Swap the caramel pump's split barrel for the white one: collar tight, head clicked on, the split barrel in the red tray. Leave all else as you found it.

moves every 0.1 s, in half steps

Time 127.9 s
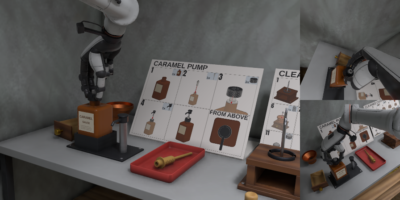C513 R454559519500600499452501588034t521539676i534594677m508595677r486558582l469558575e420478411

R496496499504570499500t504530490i498486496m500488496r499501497l500501497
R496496499502566498500t504528492i498487497m500490497r499502498
R496496499502560498500t504527492i498488497
R496496499502552498500t504526493r500502499
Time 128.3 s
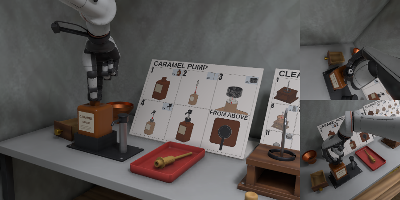C513 R454559519499600500498500600034t521539676i534594678m509595677r486560580l469559572e411475400

R496496499500548498500t504525493i498488497m500490497
R496496499500546498500t504524493i498489497m500491497
R496496499500546498500t504523494
R496496499500546498500
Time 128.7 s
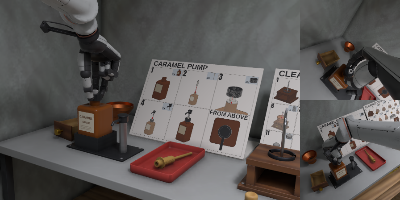C513 R454559519499600500528500596034t521539676i533595678m509595677r486561580l469559572e408475394

R496496501500546500500
R496496501500546500500
R496496501500546500500
R496496501500550498500
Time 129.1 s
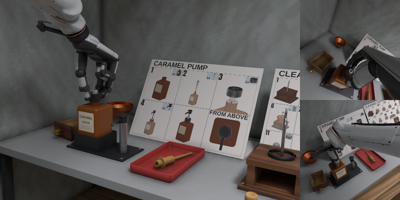C513 R454559519499600500559500581034t520539676i533595678m509596677r486561580l469559572e408475393

R496496501500558500500
R498496502500564500500
R498496502498572500500t506521494
R498496502498582500500
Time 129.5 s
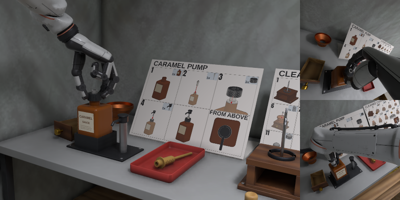C513 R454559519499600501593500537035t522540676i533596678m509596677r486561580l469559572e409475400

R498496502498592500500
R498496502498598500500t504522493i498487496
R500498502498598502500t503523493i498486496m500489496
R500498502498598502500t503524493
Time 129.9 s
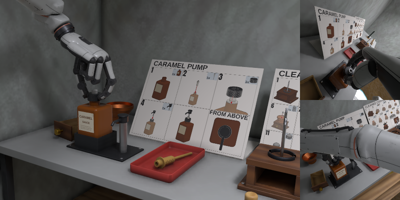C513 R454559520500600501594500466034t523540676i533596678m509596677r486561580l469559572e410479421

R500496500498596502500t503526492i498484496m499488496
R500498500498574502500
R498498500500536502500
Rm500488496
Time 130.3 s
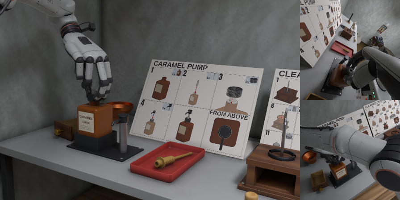C513 R454559520501600501572500430034t523540676i533596678m508596677r486561579l469559572e413487437

hold
Rt502524493
Rt501512497i499492498m500494498
R498496500500496502500t500501500i500499500m499500500
R498496500500494500500t500499500i500501500m500501500
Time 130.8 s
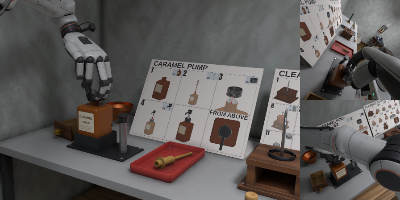C513 R454559520500600500573500431036t523539676i534597678m508597677r486561580l469559572e413487437

R498498498500494500500t500499500i500501500m500501500
R498498498502474500500t500498500i500501500m500501500
R498496498500438500500t500497500i500502500m500502500
R498494498500414500500t499491500i500507499m501508500r500500504l501498504
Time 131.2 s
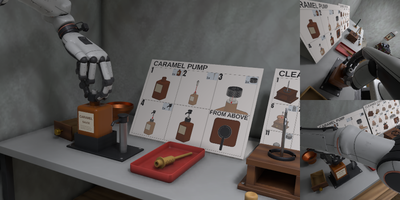C513 R454559520500600499587500450041t523537676i534600679m508599678r486561580l469559572e412483430

R498496498502404500500m501509500r500499506l500498505
R499496496502402500500t499494500i500503500m501505500r500495507l501497505
R499494494502402498500t499498500m500499500r500498507l501498506
R501494496504408499500r500501505l501499505
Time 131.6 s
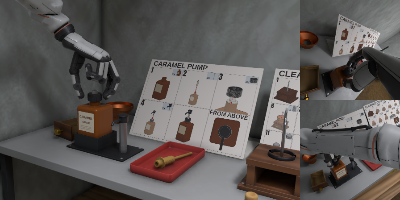C513 R454559520500600498598501521056t522529676i534605678m509607677r486557588l470555579e410476408

R501496496504418499500i500499500r500501505l500500505
R503496495504426501500
R503496495504436501500
R503496497504446501500r500499501l501500501
